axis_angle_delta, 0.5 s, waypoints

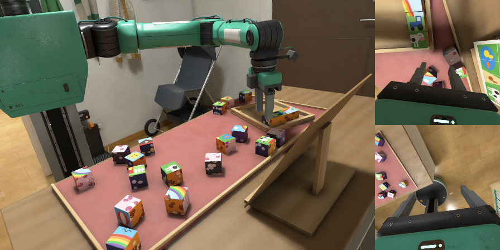R 514 -199 331, 0 0 -100, 0 -100 0, 110. L 556 560 100, -1 2 -100, 95 -32 -1, 54. Base. Camera 1077 73 385, -83 38 -41, 46 88 -11

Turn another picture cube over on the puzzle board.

right position: 0.0 0.0 -0.1; rotation: 0.75 -0.66 -0.01 0.1
left position: 4.2 -20.2 0.0; rotation: -0.02 -0.02 -1.00 18.6
base: 0.0 0.0 0.0
